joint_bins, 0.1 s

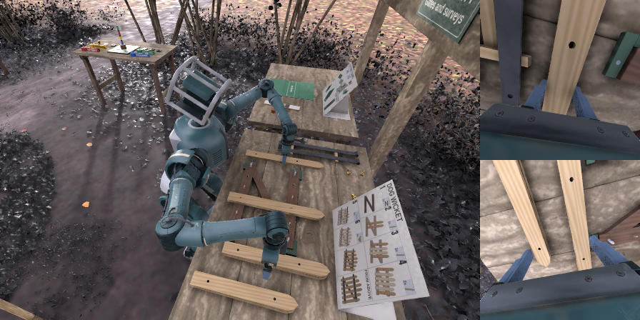R joints 131 71 -119 90 -78 100 -163, 433 -451 144, 0 0 -100, 0 100 0, 110. L joints 116 45 -124 109 -77 70 57, 437 208 15, 0 0 -100, 0 -100 0, 49. Torso joints 255. Base. Camera 407 -818 922, -16 71 -68, 97 24 2

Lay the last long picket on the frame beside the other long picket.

128 128 128 128 128 128 128 255 132 129 131 128 133 134 126 91 128 128 128 128
